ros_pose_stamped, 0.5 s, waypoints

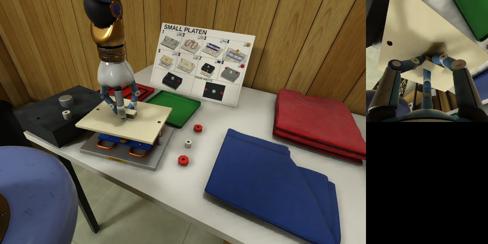R 446 55 114, 1 -3 -100, 20 -98 3, 21, tips 0 -16 146, 18 10 146, -16 10 146. Camera 109 -271 416, 74 30 -60, 42 -90 7
pose: {position: {x: 0.4459, y: 0.0550, z: 0.1143}, orientation: {x: 0.995, y: 0.099, z: 0.004, w: 0.013}}
gripper: {position: 0.0213}
thumb: {thumb_x: 0.0000, thumb_y: -0.0163, thumb_z: 0.1456}
index: {index_x: 0.0177, index_y: 0.0104, index_z: 0.1461}
middle: {middle_x: -0.0164, middle_y: 0.0096, middle_z: 0.1462}

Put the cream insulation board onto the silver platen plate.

pose: {position: {x: 0.4459, y: 0.0552, z: 0.0970}, orientation: {x: 0.995, y: 0.100, z: 0.004, w: 0.013}}
gripper: {position: 0.0063}
thumb: {thumb_x: 0.0000, thumb_y: -0.0053, thumb_z: 0.1406}
index: {index_x: -0.0032, index_y: 0.0024, index_z: 0.1351}
middle: {middle_x: 0.0043, middle_y: 0.0012, middle_z: 0.1352}
